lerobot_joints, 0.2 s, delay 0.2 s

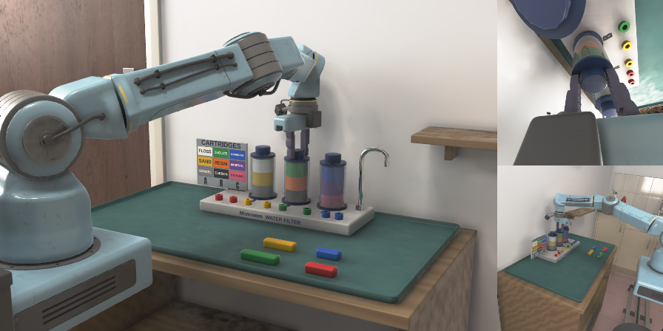R joints 24 76 64 44 149 -99 -29, 759 -86 154, 0 -1 -100, -96 27 0, 35. Torso joints 540. Base. Camera -560 -722 445, 84 50 -22, 51 -86 0
{"j1.pos": 24.3, "j2.pos": 76.5, "j3.pos": 63.7, "j4.pos": 43.8, "j5.pos": 148.6, "j6.pos": -99.3, "j7.pos": -29.2, "grip.pos": 48, "t1.pos": 540.1, "forward.pos": 0.0, "left.pos": 0.0, "turn_left.pos": 0.0}

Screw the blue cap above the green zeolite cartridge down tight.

{"j1.pos": 24.4, "j2.pos": 76.3, "j3.pos": 63.7, "j4.pos": 44.3, "j5.pos": 148.6, "j6.pos": -99.1, "j7.pos": -28.9, "grip.pos": 72, "t1.pos": 540.1, "forward.pos": 0.0, "left.pos": 0.1, "turn_left.pos": 0.0}
